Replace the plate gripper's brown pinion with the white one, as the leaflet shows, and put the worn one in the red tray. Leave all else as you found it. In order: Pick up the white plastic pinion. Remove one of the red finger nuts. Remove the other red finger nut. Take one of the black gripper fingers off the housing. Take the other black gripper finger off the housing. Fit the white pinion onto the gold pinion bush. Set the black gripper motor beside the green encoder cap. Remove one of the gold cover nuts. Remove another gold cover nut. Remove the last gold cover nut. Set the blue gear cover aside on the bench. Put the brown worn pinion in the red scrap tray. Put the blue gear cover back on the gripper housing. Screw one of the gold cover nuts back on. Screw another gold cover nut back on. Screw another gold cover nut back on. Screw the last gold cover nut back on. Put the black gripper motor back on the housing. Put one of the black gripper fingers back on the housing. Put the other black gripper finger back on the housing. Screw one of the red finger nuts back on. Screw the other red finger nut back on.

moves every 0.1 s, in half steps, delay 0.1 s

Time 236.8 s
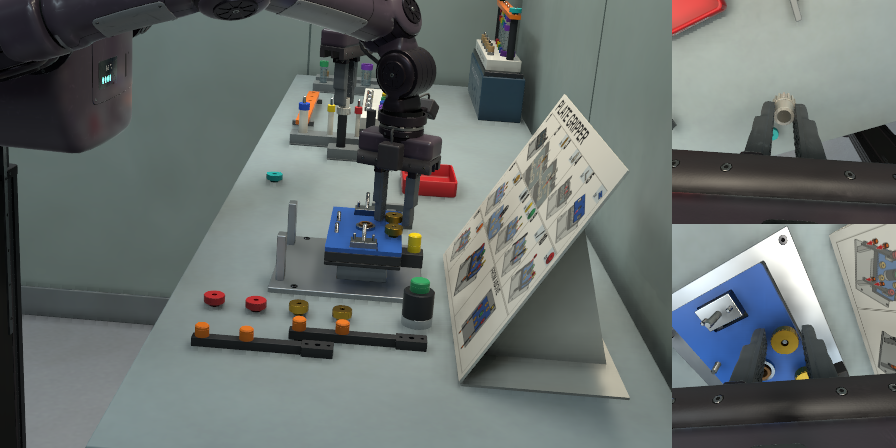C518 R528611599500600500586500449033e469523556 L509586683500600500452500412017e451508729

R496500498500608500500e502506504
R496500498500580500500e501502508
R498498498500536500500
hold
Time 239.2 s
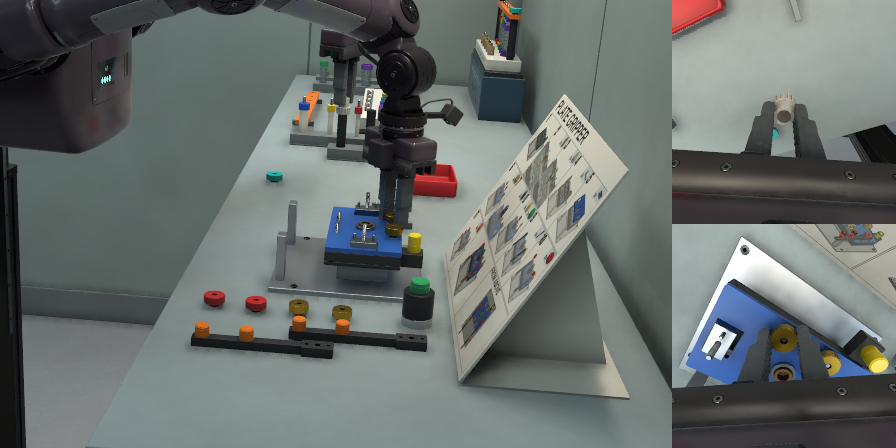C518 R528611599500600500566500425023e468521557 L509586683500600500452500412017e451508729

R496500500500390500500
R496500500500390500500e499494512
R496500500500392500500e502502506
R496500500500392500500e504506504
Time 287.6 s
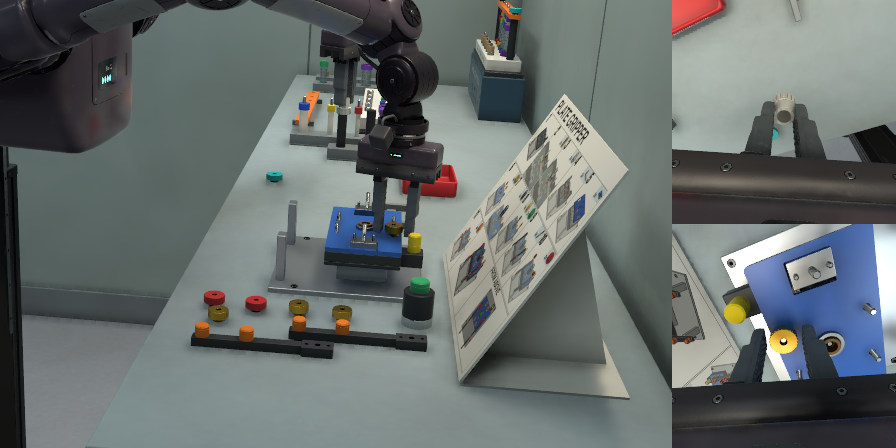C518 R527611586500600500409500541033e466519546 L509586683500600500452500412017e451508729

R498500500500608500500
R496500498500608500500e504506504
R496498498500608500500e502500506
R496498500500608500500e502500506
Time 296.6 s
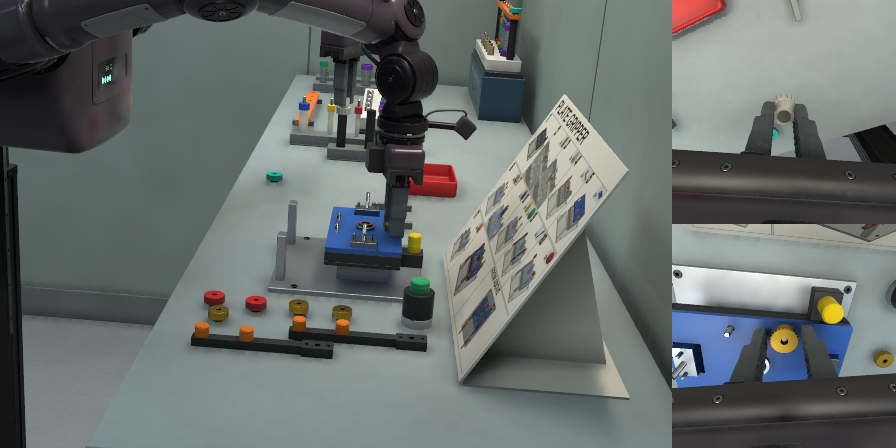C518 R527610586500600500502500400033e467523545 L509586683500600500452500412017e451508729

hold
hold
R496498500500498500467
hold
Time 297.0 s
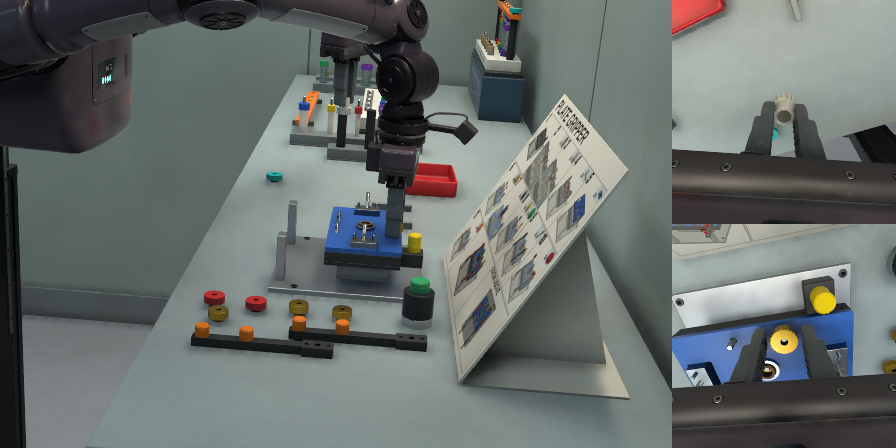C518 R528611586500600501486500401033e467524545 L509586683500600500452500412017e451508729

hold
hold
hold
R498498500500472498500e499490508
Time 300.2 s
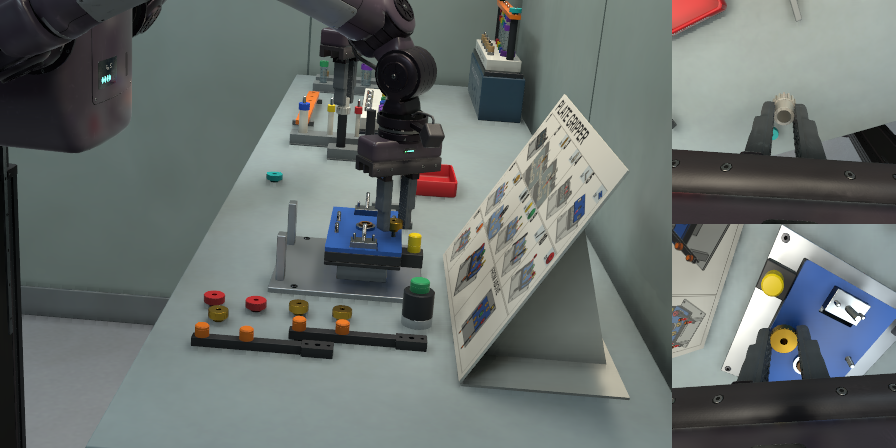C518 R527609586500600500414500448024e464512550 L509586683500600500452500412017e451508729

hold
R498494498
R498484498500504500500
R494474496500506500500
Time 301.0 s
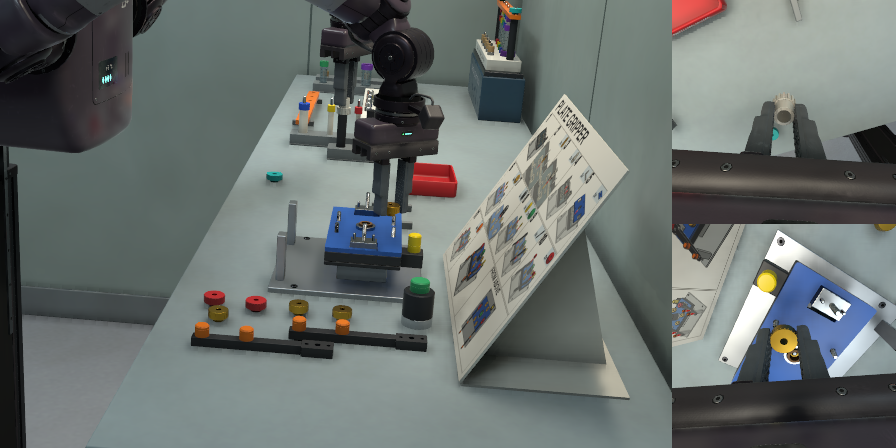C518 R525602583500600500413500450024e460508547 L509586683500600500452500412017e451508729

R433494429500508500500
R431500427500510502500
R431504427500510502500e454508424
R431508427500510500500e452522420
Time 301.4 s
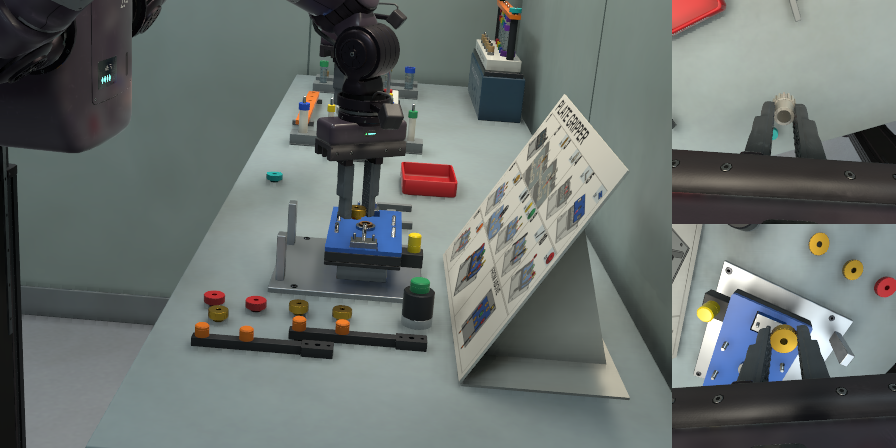C518 R512600568500600500410500456024e450504530 L509586682500600500452500412017e451508729

R431516427500510500500
R433522429500510502500
R435534433500508502500e452536440
R441546437500508500500e454550440
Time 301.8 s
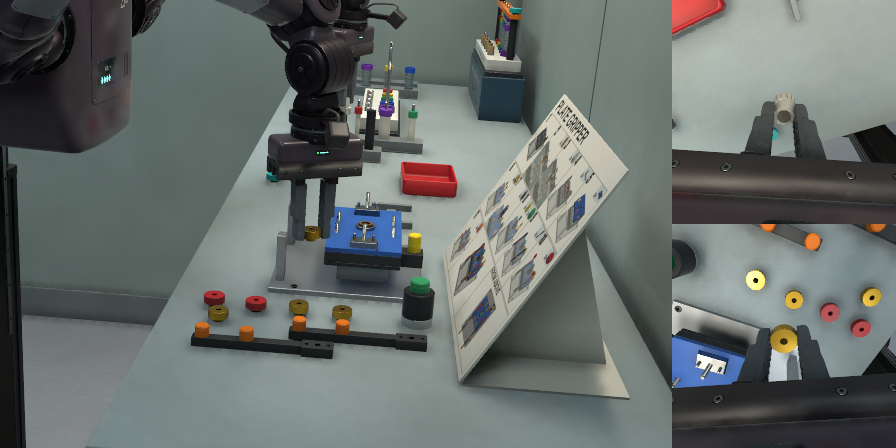C518 R497604552500600500407500463024e438509513 L509586682500600500452500412017e451508729

R452562448500510500500e469550456
R465572463498510500500e486556467
R480566478498510500500e502550480
R489556491500508500500e507540488
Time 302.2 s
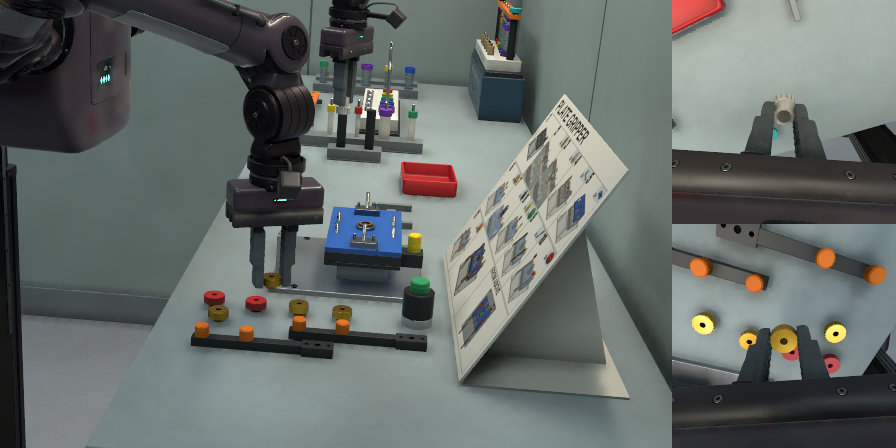C518 R487617541500600500405500470024e430520502 L509586682500600500452500412017e452508729

R496540498500506500500e510530495
R498526500e508524497
R498512502
hold
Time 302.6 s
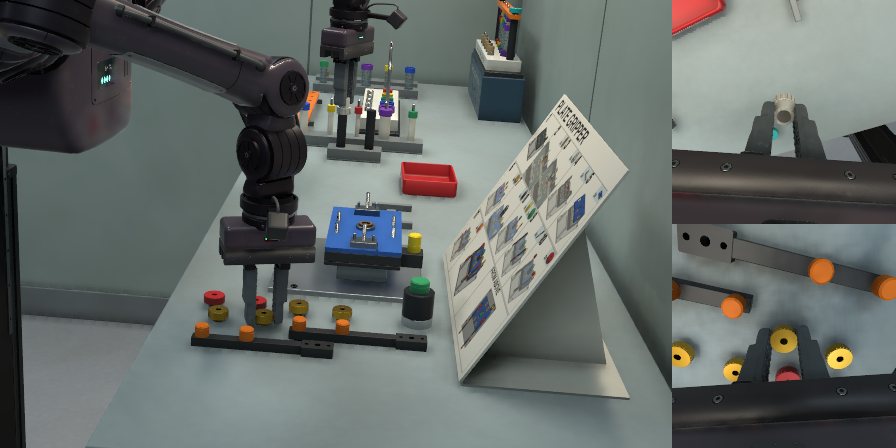C518 R486627539500600500403500474024e431528500 L509586682500600500452500412017e451508729

hold
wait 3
R500498502
hold
hold
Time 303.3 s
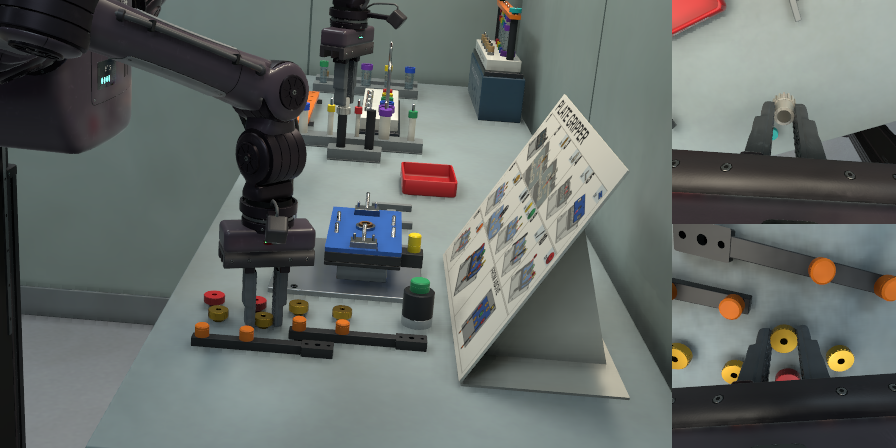C518 R486628540500600500403500474024e431528500 L509586682500600500452500412017e451508729

hold
R498498500500500500514
R498498500500500500512
hold
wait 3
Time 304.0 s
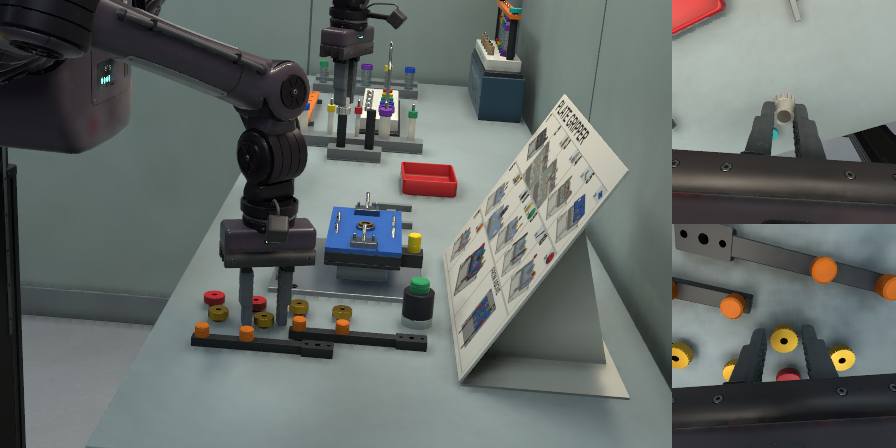C518 R486628540500600500403500474038e431528500 L509586682500600500452500412017e451508729

R498484502
R498460502
R498456500
hold
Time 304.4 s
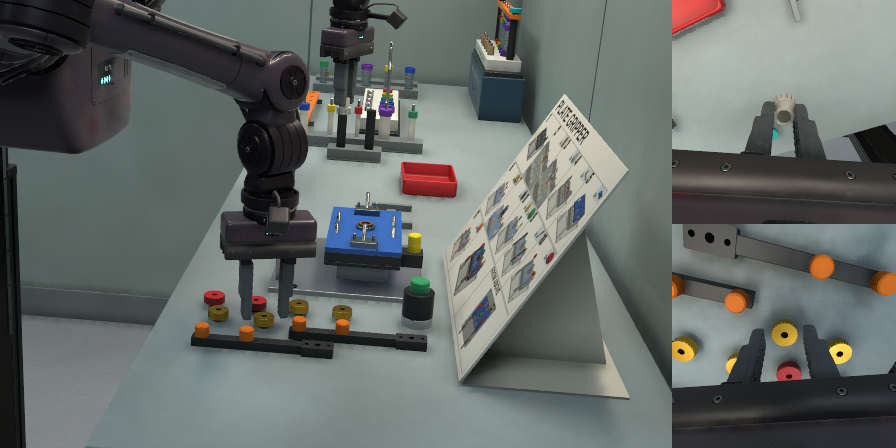C518 R486624540500600500403500474036e430527500 L509586682500600500452500412017e451508729

R498496500
hold
R498498500
R498482502500502498540
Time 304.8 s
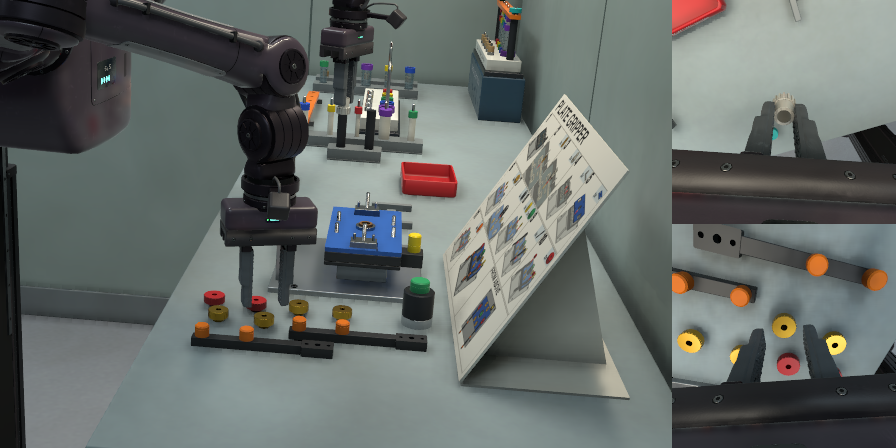C518 R486621540500600500403500474036e429526499 L509586682500600500452500412017e452508729

R502456506500506498540
R509436519500510500540
R521428540500512500540
R536432559500512500540e547454544
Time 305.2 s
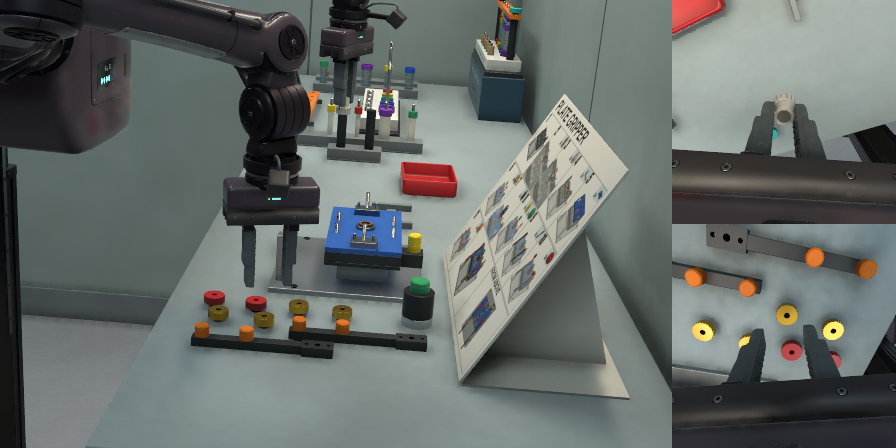C518 R487613542500600500402501479038e429523500 L509586682500600500452500412017e451508729

R545446574500510502540e559442563
R548462584500510500540e565452571
R550474588500512500535e567472571
R552484588500512500500e569486573
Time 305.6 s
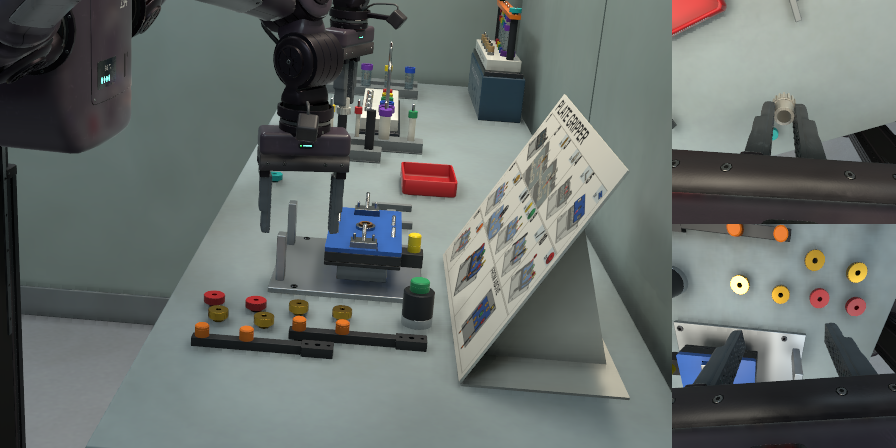C518 R496601557500600500401500487076e440513512 L509586683500600500452500412017e452508729

R554490588500510498500
R551496590500510498500e558490585
R551498590502510500500e551488594
R548510580500510500500
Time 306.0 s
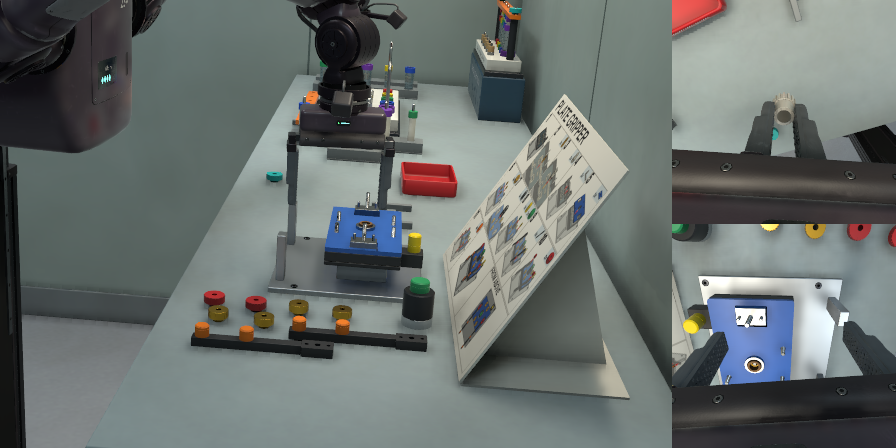C518 R508598577500600500400500496110e454510530 L509586683500600500452500412017e452508729

R541530567500512498500
R529546546502510498500
R511554517502506498500
R498550500500504498500
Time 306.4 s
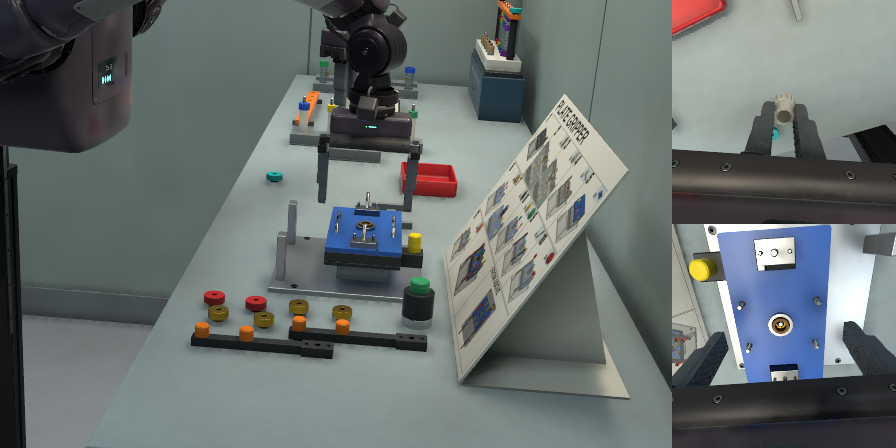C518 R518604593500600500400500504110e463513545 L509586683500600500452500412017e451508729

R496536496
R498518498e508520499
R498506500
R498500498
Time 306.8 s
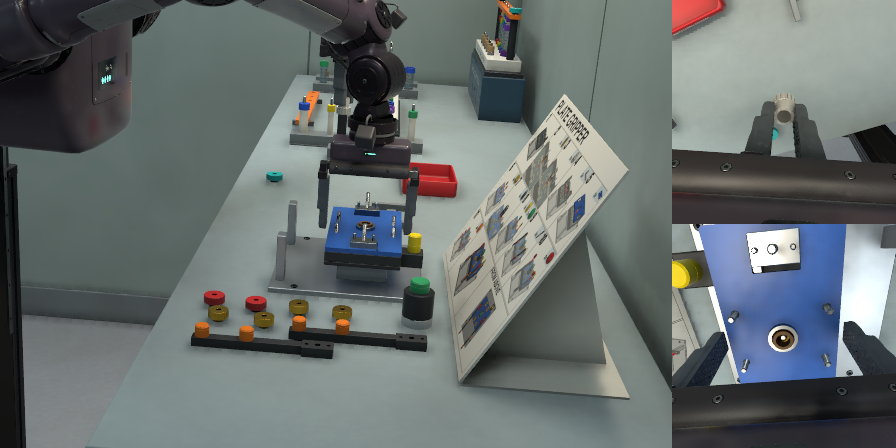C518 R518613593500600500400500506110e465518545 L509586683500600500452500412017e451508729

hold
hold
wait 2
R496498496
hold
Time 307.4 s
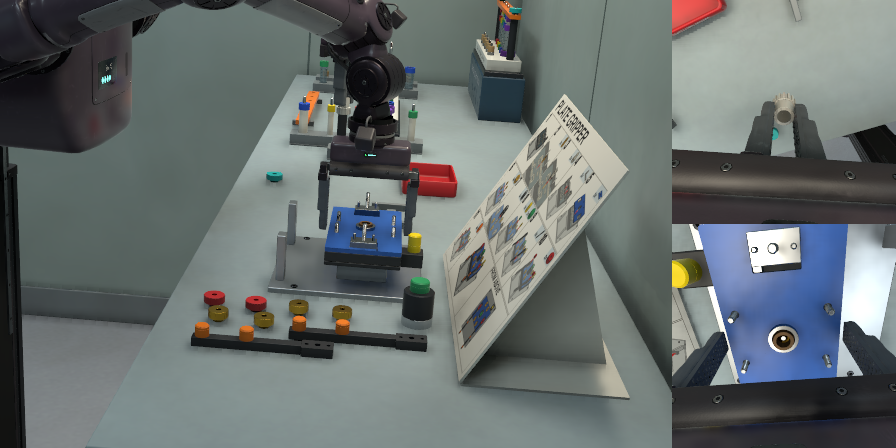C518 R518613593500600500400500506110e465519545 L509586683500600500452500412017e451508729

hold
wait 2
R498500500
hold
R498500498
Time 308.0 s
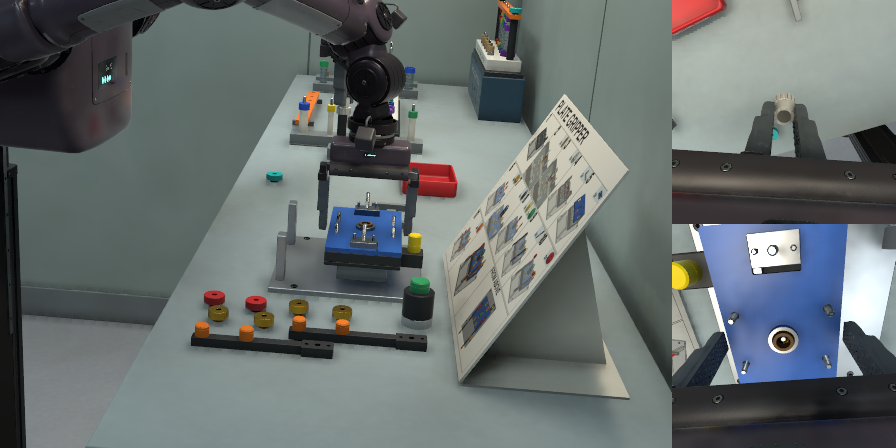C518 R518613593500600500400500506110e465519545 L509586683500600500452500412017e451508729

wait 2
R496500498500500500460
R496500498500500500460
R498498500500500500460
R498498500502500500460
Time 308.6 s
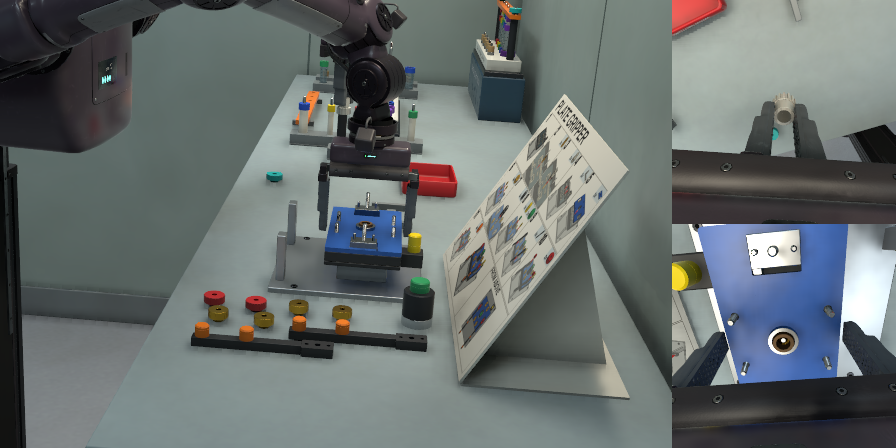C518 R518613593500600500400500506104e465519545 L509586683500600500452500412017e451508729

R498496498502500500490
R496484498500500500490
R496470498500500500490
R498454500
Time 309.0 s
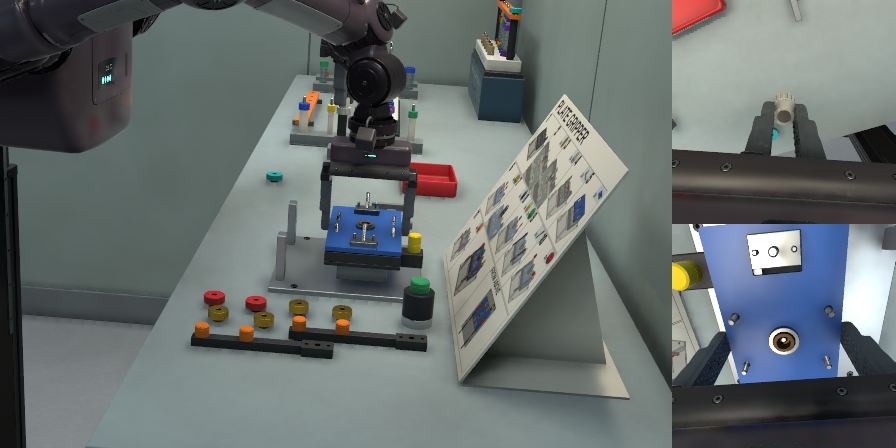C518 R518612593500600500400500506104e465518544 L509586683500600500452500412017e451508729

R496442494
R492444467
R489456439
R487472413
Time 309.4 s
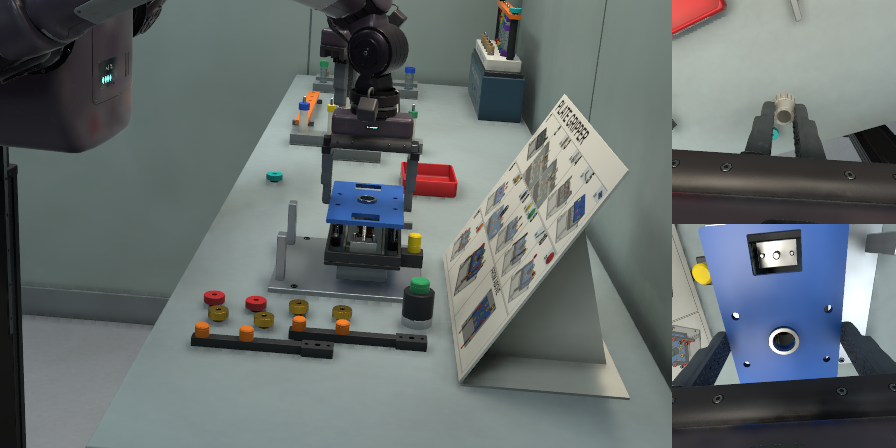C518 R517602590500600500400500506104e462513542 L509586683500600500452500412017e451508729

R485486401
R484496398
R483496400
R483498400
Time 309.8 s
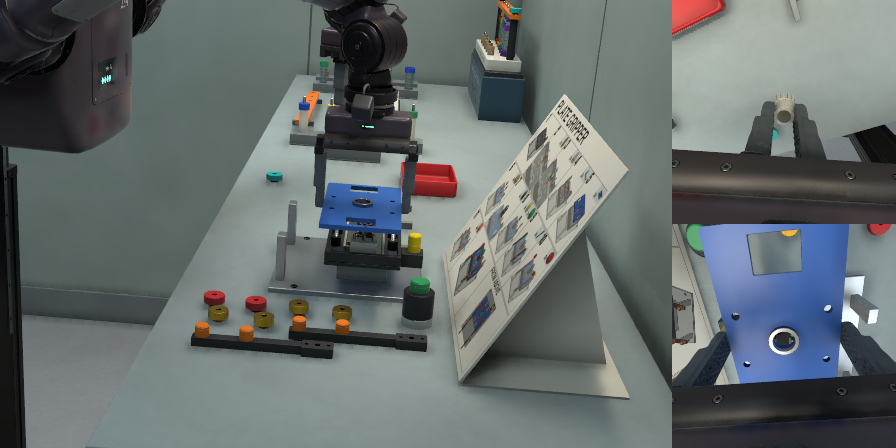C518 R515598569500600501400500506104e454511528 L509586682500600500452500412017e451508729

R484498398
R484500398e467500463
R484502398
R483504400
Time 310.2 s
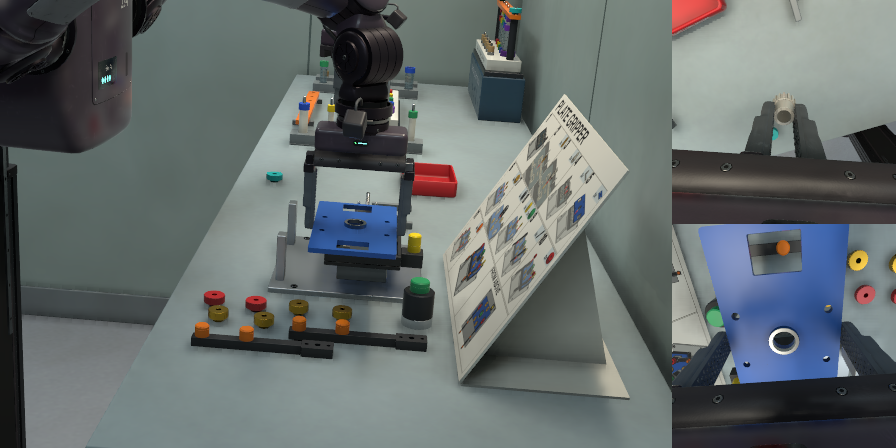C518 R512599547500600500400500505104e445511517 L509586683500600500452500412017e451508729

R483508400
R485510401
R485514403
R485520403
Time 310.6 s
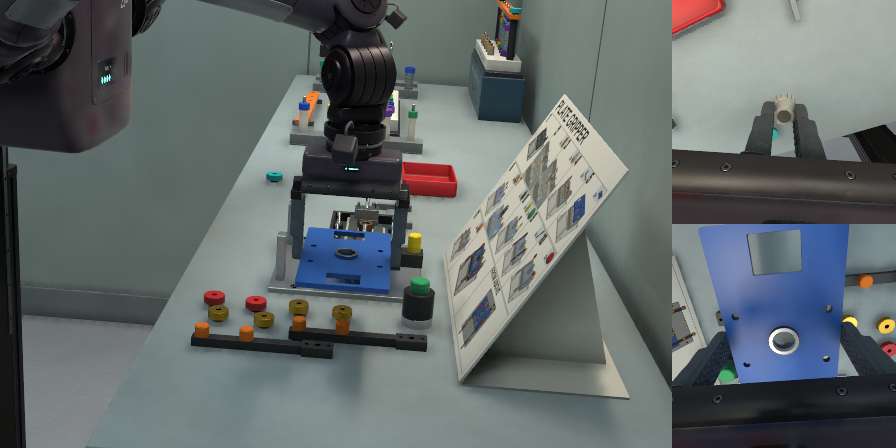C518 R509601525500600501400500505104e438514510 L509586682500600500452500412017e451508729

R485526405
R485534409
R484542415
R487556429
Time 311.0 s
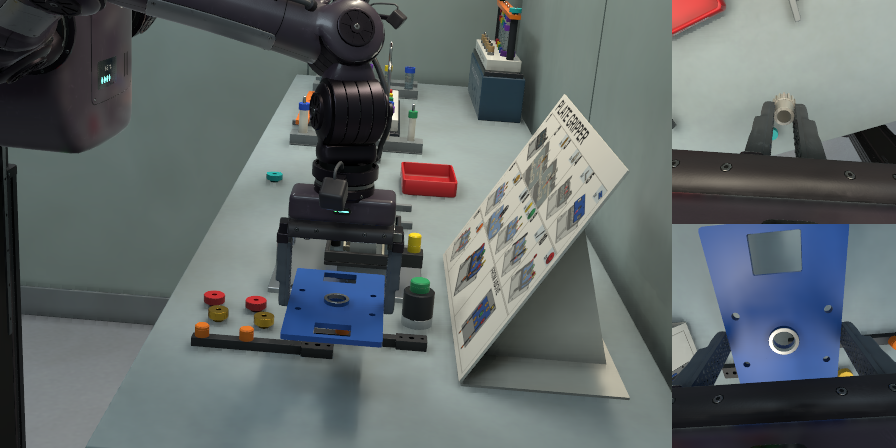C518 R507607503500600501400500505104e434518505 L509586682500600500452500412017e451508729

R490566445e513548489
R493564465e513552489
R495556486
R498538498
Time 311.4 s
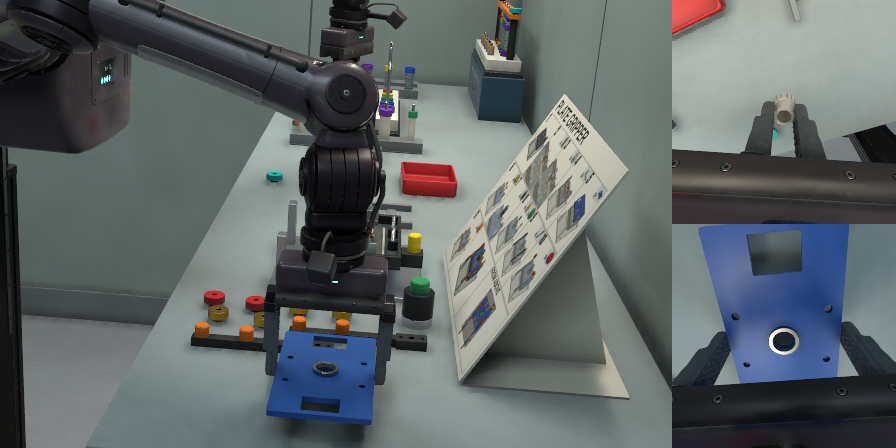C518 R505622490500600501400500506104e435527502 L509586682500600500452500412017e451508729

R498524502
R498508504
hold
hold
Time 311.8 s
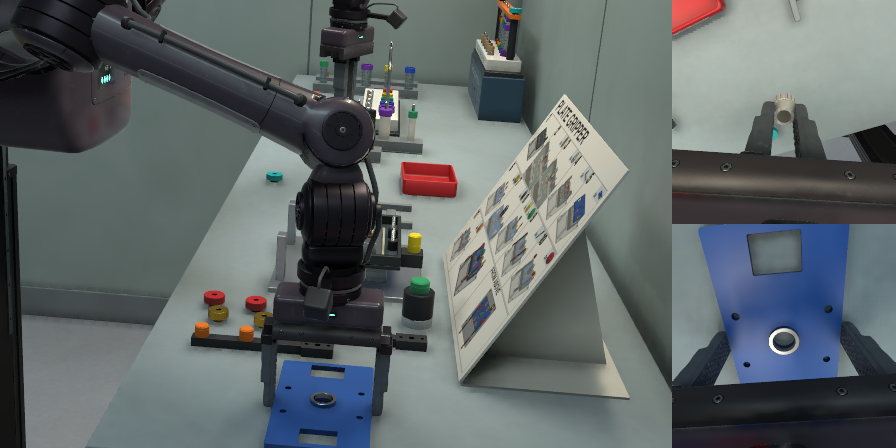C518 R505628490500600500400500506104e435531501 L509586682500600500452500412017e451508729

hold
R498500502500500500514
hold
hold
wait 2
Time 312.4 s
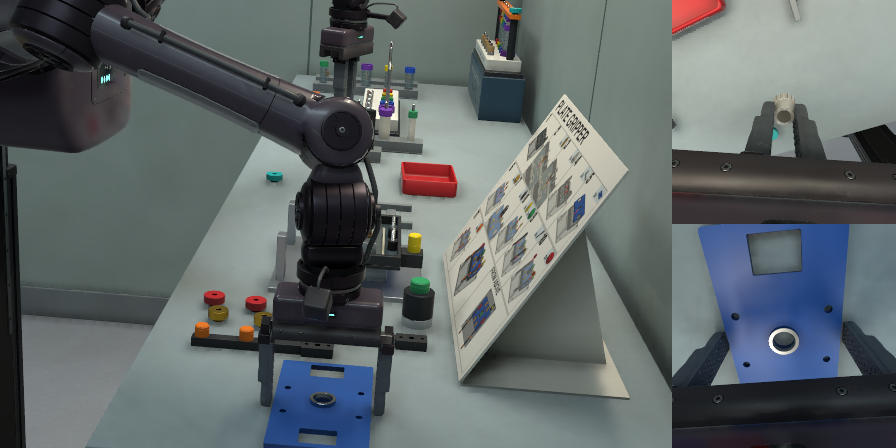C518 R505628490500600500400500506110e436531501 L509586682500600500452500412017e452508729

hold
R498490500
R498476500
R498474502
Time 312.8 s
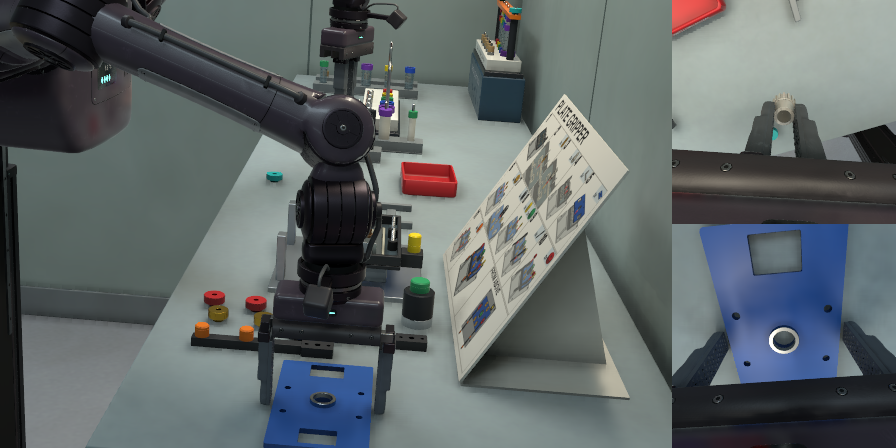C518 R505627490500600500400500506110e436530501 L509586682500600500452500412017e452508729

hold
R498496502
hold
hold
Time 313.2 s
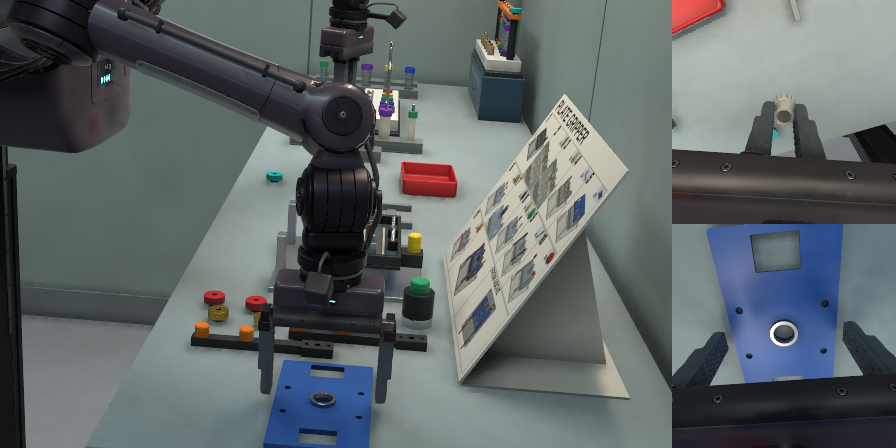C518 R505625490500600500400500506110e435529501 L509586682500600500452500412017e451508729

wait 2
R498496504
hold
R498498504
hold
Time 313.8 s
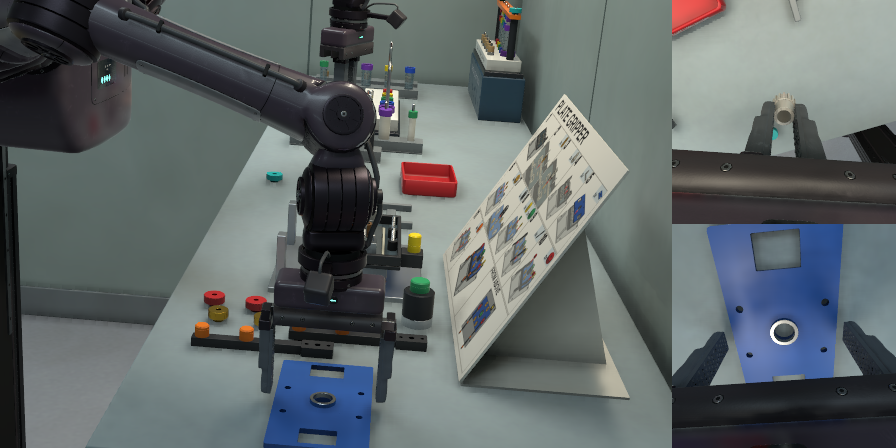C518 R505625490500600500400500506110e435529501 L509586682500600500452500412017e452508729

hold
R498470506500500500460
R499442516500500500460
R503426538500500500460
